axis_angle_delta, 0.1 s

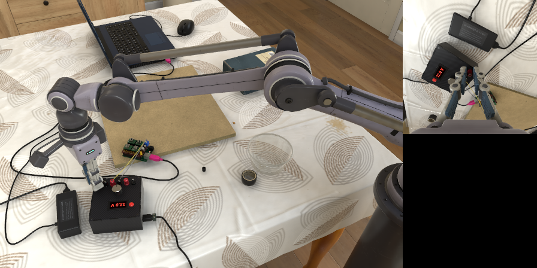R 656 156 81, -1 0 -100, 88 -48 0, 14. Camera 242 555 715, 26 -68 -69, -93 -36 -1

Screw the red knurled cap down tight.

rotation: 0.00 0.00 1.00 5.5; gripper: 0.8
